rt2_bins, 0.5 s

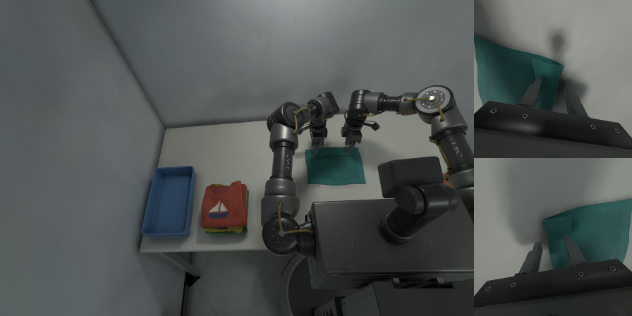R 570 -91 31, -15 0 -99, -99 2 15, 44. L 575 64 31, -16 1 -99, 99 -2 -16, 45. Base. Camera -148 278 1074, 55 13 -83, 1 -99 -14

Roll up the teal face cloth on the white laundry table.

0 127 128 117 128 128 128 166 127 128 117 128 128 128 169 128 128 128
